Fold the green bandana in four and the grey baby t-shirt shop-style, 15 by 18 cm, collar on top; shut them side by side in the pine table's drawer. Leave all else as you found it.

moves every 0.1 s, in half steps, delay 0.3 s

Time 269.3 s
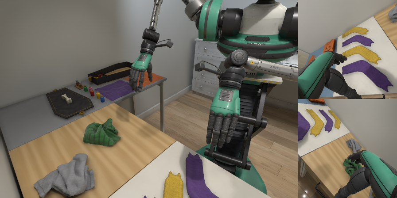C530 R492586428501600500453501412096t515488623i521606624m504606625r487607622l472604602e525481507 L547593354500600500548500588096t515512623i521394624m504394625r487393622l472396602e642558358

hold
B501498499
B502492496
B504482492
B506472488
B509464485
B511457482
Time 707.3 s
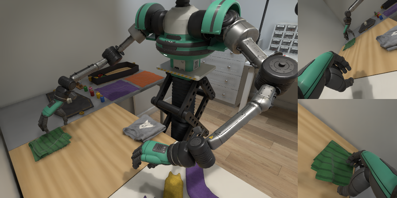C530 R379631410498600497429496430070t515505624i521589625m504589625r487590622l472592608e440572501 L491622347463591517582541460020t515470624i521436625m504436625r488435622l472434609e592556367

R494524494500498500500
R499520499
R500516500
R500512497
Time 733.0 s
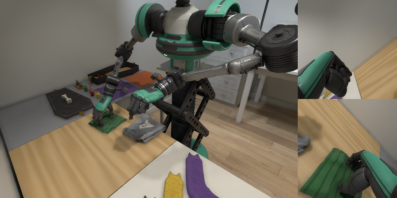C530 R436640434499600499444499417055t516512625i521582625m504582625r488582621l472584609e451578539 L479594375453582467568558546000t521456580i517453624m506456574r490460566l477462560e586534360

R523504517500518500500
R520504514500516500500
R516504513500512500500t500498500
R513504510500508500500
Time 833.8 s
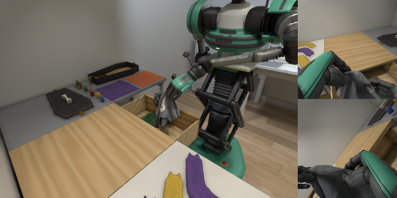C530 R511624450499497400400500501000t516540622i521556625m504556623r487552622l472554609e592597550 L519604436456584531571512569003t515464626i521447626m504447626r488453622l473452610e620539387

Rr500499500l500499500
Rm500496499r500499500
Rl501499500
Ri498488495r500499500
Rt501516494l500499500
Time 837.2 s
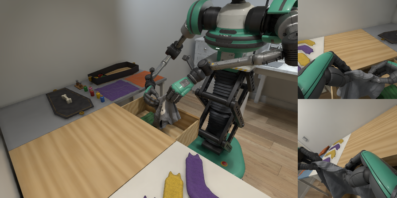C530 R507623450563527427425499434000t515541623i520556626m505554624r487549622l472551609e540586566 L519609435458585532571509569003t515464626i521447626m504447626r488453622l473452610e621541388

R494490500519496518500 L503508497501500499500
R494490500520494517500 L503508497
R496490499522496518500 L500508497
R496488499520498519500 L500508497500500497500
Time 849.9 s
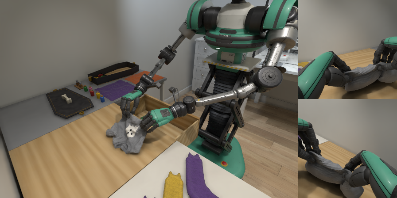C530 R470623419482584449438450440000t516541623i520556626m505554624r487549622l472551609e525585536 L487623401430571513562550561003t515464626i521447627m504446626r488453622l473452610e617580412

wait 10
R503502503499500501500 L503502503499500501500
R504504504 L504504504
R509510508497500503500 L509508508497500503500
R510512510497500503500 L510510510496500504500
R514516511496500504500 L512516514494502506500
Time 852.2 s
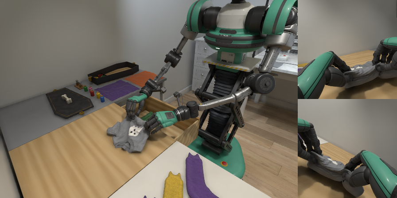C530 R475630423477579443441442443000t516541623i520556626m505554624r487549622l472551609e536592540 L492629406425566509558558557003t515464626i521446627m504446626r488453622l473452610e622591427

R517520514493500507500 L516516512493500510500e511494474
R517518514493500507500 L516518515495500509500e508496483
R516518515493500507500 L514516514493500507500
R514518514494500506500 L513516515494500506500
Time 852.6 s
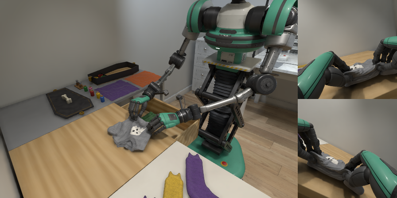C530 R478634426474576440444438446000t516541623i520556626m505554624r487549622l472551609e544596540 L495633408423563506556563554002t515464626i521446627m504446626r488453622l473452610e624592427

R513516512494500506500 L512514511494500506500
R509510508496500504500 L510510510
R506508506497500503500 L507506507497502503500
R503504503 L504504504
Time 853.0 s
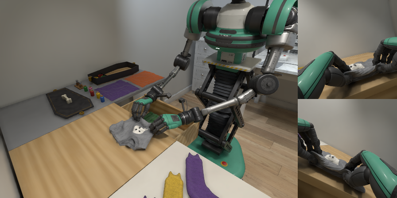C530 R481637429470572437447433449000t516541623i520556626m505554624r487549622l472551609e552599540 L498636411420560504553568552002t515464626i521446627m504446626r488453622l473452610e626592425

hold
hold
hold
hold
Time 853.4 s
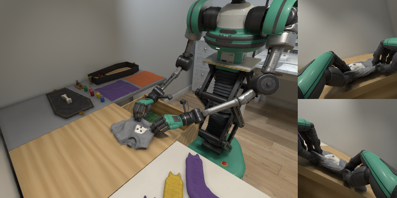C530 R482638430469570436448431450000t516541623i520556626m505554624r487549622l472551609e556600539 L499638412419558503552569550003t515464626i521446627m504446626r488453622l473452610e626592425

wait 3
R500498500t501513495i500489496m500498499r500502500l500502500 L500498500t502477491i499513495m500507496r500498500l499498500e498496493
R500496500t500502498i501498498m499504500r500508500l499506500 L500496500t501490496i500503498m500499498r499492500l499494500e498494490
R500496500t499491501i501507500m499509501r500513500l499512500 Lt500504498i501490500m500491499r499481502l499484500e498494490
R500496500t499488502i500509500m500510501r501509499l500513500 L500496500t500508499i501488500m500489499r500487500l500483500
Rt499487502i500510500r500509500l501510500 Lt500510499i500489498m500490499r501492499l501489500
R501498501t500493501i500504500l501506500 Lt500506500i500495499m500496500r501497498l501495500
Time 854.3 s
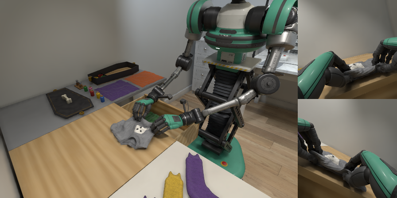C530 R482638430469570436448431450002t516540623i521556625m504557625r487554622l472555609e556600539 L499637412419558503552569550004t515463625i521445627m504444626r487447622l472448609e626591424

Rt500498500 L501500501t500502500i500499499
R504498504 L503500503i500501500r500498500
R506498506 L506498506
R510496510 L510496510
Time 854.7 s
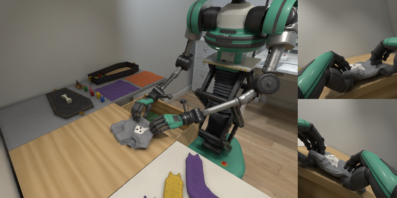C530 R482637430469570436448431450023t515528625i521566625m504566626r487565622l472567609e556600539 L499637412419558503552569550024t515472624i521433625m504434625r488435621l473433610e626591423

R513494512 L513494512
R516492515 L516492515
R517490517 L520490519
R520490519501500499500 L520488522501498499500
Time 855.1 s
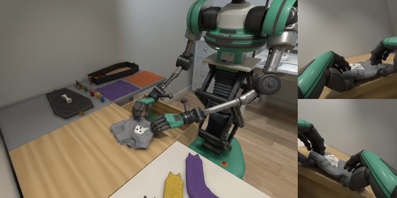C530 R483637431469570436448431450023t515528625i521565626m504566626r487566622l472568609e557600541 L500637413419558503552569550023t515472624i521434625m504434625r488434621l473433610e628591423

R524484521503500497500 L523486528e537516513
R527480524503500497500t500498500i500502500m500502500r500502500l500502500 L525482529503500497500t500503500i500497500m500497500r500496500l500496500e540516516
R525480526506500497500t500493500i500508500m500507500r500508500l500508500 L526480519503500494500t500508500i500491500m500491500r500491500l500490500e540516522
R519480529508502494500t500487500i500513500m500513500r500511500l500512500 L523474508503496491500t500508500e536514526
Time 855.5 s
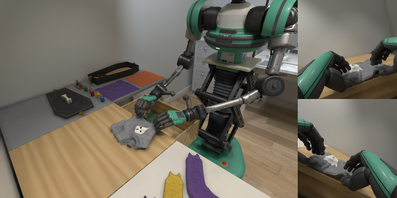C530 R487635435469570436448431449023t515528625i521565626m504566626r487566622l472568609e559600545 L504635417419559503552569551023t515472624i521434625m504434625r488434621l473433610e633594425

R513482532513502493500i500511500r500511500l500510500 L525470497500494489500e536510518
R509484537517504491500l500506500 L529468490498492487500
R502486541520504491500 L538466481498492484500
R498486542520504491500e452464553 L545466479500492483500
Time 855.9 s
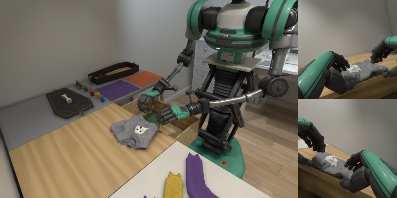C530 R492631441471574440445435447041t515519625i521575626m504575626r487575622l472578609e560598554 L509630420422562503554565553038t515480624i521426625m504426625r488426622l473424610e641597429

R494486547518504490500 L553462474500492483500
R490488551518504490500 L559460471500492483500
R484488557518504490500 L567456468498492484500
R480488558520504491500 L573454465498492484500e557456444
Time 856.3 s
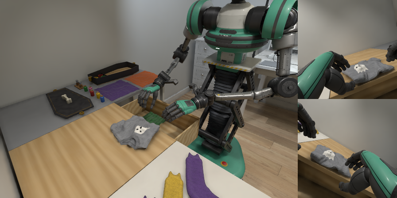C530 R492629449474583451440446441049t515515625i521579626m504579626r487579622l472581609e553593564 L517624417429570498558560556040t515481624i521426625m504425625r488425622l473423610e649595424

R477490556518504493500 L571456463500492486500
R478494549515504493500 L564460465501494487500
R482496539511502494500 L550468471501496490500
R486496529508502497500 L538476478498496493500
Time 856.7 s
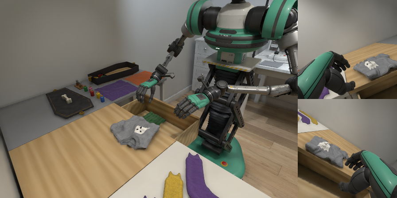C530 R489627461479590463435459436049t515515625i521579626m504579626r487579622l472581609e544584573 L531615410437577494561554558040t515481624i521426625m504425625r488425622l473423610e659588413

R492498517504500499500 L520486488
L507496496
hold
hold
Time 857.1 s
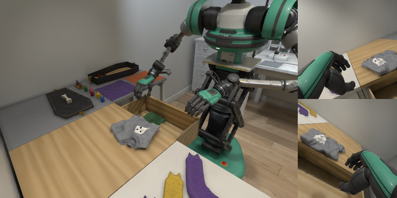C530 R486627469481594470433466435049t515515625i521579626m504579626r487579622l472581609e539576579 L541609405442581492562550560040t515481624i521426625m504425625r488425622l473423610e668581407

hold
R511500508499500504500t500506500i500495500m500494500r500494500l500496500
R524500518496500507500
R543504530493500510500i500494500m500495500l500496500
R555504539492498514500t501505499m500499499l500497500 L501498501
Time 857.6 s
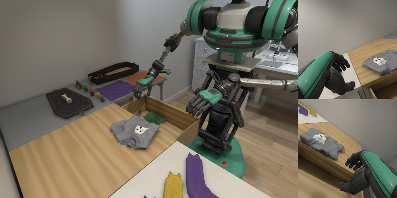C530 R486627469482594470433466434049t515515625i521579626m504579626r487579622l472581609e538575579 L541609404442581491562550560040t515481624i521426625m504425625r488425622l473423610e669580406

R567506548490498519500t500501500m500499500l500499500
R575506552488498521500l500498500
R580510555486500523500
R582512556488500521500
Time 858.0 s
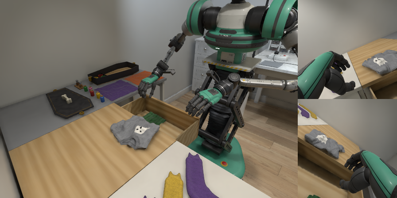C530 R493627474476591466436458436037t515521624i521573626m504573625r487573622l472576609e550577584 L541609404442581491562550560040t515481624i521426625m504425625r488425622l473423610e669580406

R585516559488498519500
R587522562485496516500
R589530561483496514500
R586534555482496513500e613466440
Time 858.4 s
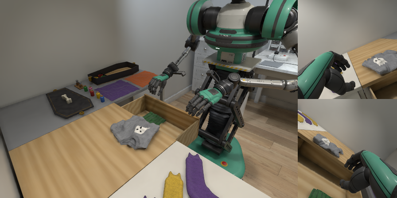C530 R507628485462583458443444440036t515521625i521572626m504572626r487573622l472575609e584578587 L542609404442581491562550560040t515481624i521426625m504425625r488425622l473423610e669580406

R573538542483496512500e561478462
R556542531485496513500e521494484
R539552518489498509500e494510497
R527562509493500504500e477520503
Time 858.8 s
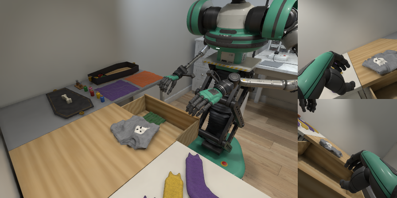C530 R524632496455573449451432445036t515521625i521572626m504572626r487573622l472575609e615571575 L542609404442581491562550560040t515481624i521426625m504425625r488425622l473423610e669580406

R521570504e466530503
R518576501499500501500e460534501
R516574501499500501500e455536501
R510566501499500501500t500501500i500499500m500499500r500499500e452534501
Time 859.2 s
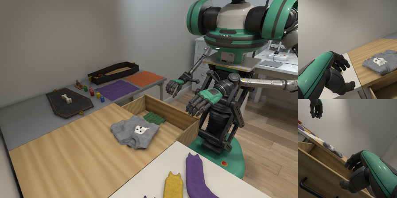C530 R533642501451566443457425450036t515521625i521572626m504572626r487573622l472575609e616572573 L542609404442581491562550560040t515481624i521426625m504425625r488425622l473423610e669580406

R503554500e458528501
R499542496e463526501
R496532490e466522501
R493530487e466520498
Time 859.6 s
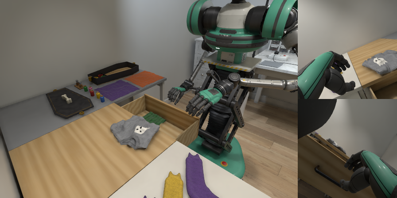C530 R536658501450564442458423452035t515521625i521572626m504572626r487573622l472575609e605580573 L542609404442581491562550560040t515481624i521426625m504425625r488425622l473423610e669580406

R488526483e465520494
R485522480e465520494
R483514478e470518494
R484510479e476514493
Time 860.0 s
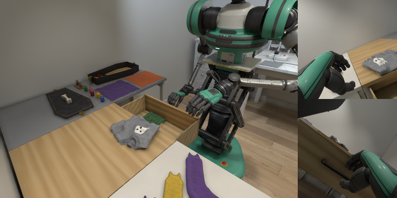C530 R535664499450564442458423452035t515522625i521571626m504571626r487572622l472575609e600584573 L542609404442581491562550560040t515481624i521426625m504425625r488425622l473423610e669580406

R487506482e482510496
R488502489e484506499
R494500494e492504500
hold
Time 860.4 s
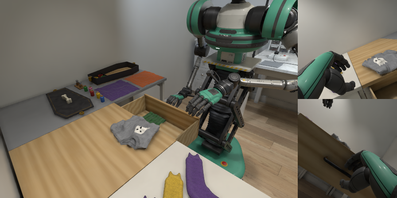C530 R532668495450564442458423452035t515522625i521571626m504571626r487572622l472575609e594587572 L542609404442581491562550560040t515481624i521426625m504425625r488425622l473423610e669580406

hold
hold
Rt500503500i500497500m500497500r500496500l501497500
Rt500505500i500494500m500494500r500494500l501495500
Rt500505500i500494500r500494500l500495500
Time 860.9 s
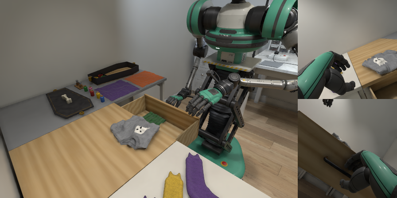C530 R531668494450565442458424451035t515522625i521571626m504571626r487572622l472575609e592588572 L542609404442581491562550560040t515481624i521426625m504425625r488425622l473423610e669580406

Rt500505500i500494500m500494500r500494500l500495500
Rt500505500i500494500m500494500r500494500l500495500
Rt500505500i500494500m500494500r500494500l500495500
Rt500505500i500494500m500494500r500494500l500494500
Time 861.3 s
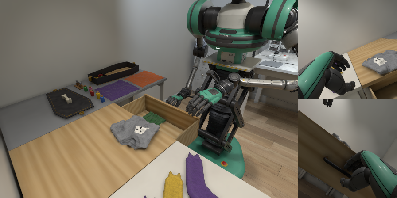C530 R531668494450565442458424451024t515526625i521565626m504566626r487566622l472570609e592588572 L542609404442581491562550560040t515481624i521426625m504425625r488425622l473423610e669580406

Rt500505500i500494500m500494500r500494499l500494500
Rt500505500i500494500m500494500r500494499l500494500
Rt500505500i500493500m500494500r500494500l500494500
Rt500506498i500495498m500498499r500493500l500493500
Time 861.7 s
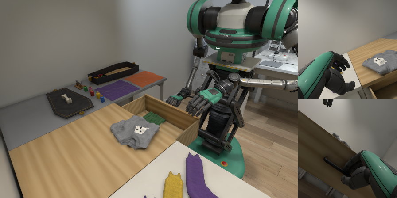C530 R531668494450565442458424451011t515533625i521558626m504558626r487559622l472563609e592588572 L542609404442581491562550560040t515481624i521426625m504425625r488425622l473423610e669580406

R500500500t502519493i499489495m500496497r501497499l500493500
Rt504531485i498483492m500493495r501494498
Rt504534483i498481491m500492495r501493497
R501498501499500501500t504533483i499481491m501491496r501494497
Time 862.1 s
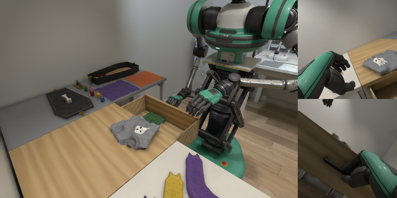C530 R531668494450565442458424451004t515535625i521554626m504554626r487553623l472554610e592588572 L542609404442581491562550560040t515481624i521426625m504425625r488425622l473423610e669580406

Rt504532484i500481491r501493497l501497499
hold
Rm500493496
hold
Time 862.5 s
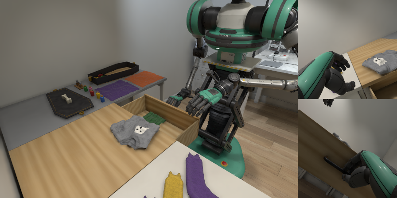C530 R530669494450564442458423451000t516538624i524553625m505553625r487553622l472551610e592588571 L541609404442581491562550560040t515481624i521426625m504425625r488425622l473423610e669580406

hold
R499496499
R493496493r502493497e489502503
R484496485e479506502
R474496475496500501500i499484493m500495498l500499500e476512493
R467494465i499487494m500498500e478516485
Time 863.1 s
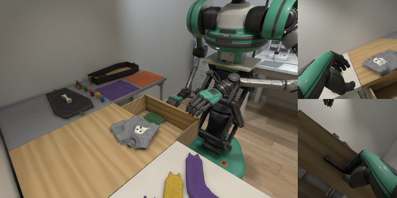C530 R530669493450564442458423451000t516538624i521553625m505552625r487552622l472550609e592588571 L541609404442581491562550560040t515481624i521426625m504425625r488425622l473423610e669580406

R461488460494500503500t503532484i500487494m500497499l501498499
R458488460l501497499
R457488458496500504500t504532484i501486493
R457488458r500501500l501498499
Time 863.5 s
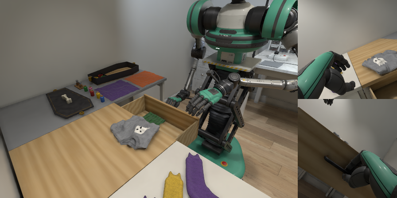C530 R527670490450564441459423451000t515539623i518548623m505547622r488546619l472550610e588591570 L542609405442581491562550560040t515481624i521426625m504425625r488425622l473423610e669580406

R458490457494502503500m500498499
R458490457
R458488457
R457488458497500503500t505533484
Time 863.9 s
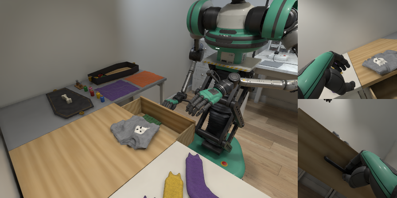C530 R519670482449562440460422452000t515538623i519547623m505546622r489546619l472549609e582595564 L542609404442581491562550560040t515481624i521426625m504425625r488425622l473423610e669580406

R455488457
R454488453
R452488451i500486493
R452488451
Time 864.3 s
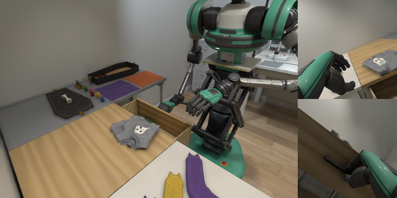C530 R513670476448561440460421454000t515538623i519547623m505546622r488546619l472549609e579597560 L541609404442581491562550560040t515481624i521426625m504425625r488425622l473423610e669580406

R452488451497500503500
R452488451
R452488451
R454488453497502500500
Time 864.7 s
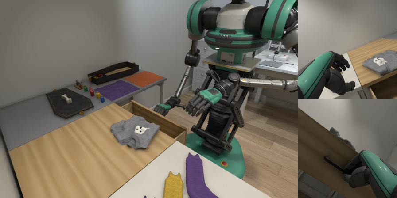C530 R505670469448560439461420454000t515539624i521546623m505546622r488546619l472549609e573599554 L541609404442581491562550560040t515481624i521426625m504425625r488425622l473423610e669580406

R457488456l501499500
R458488457496500501500
R461488460497500503500
R464486463
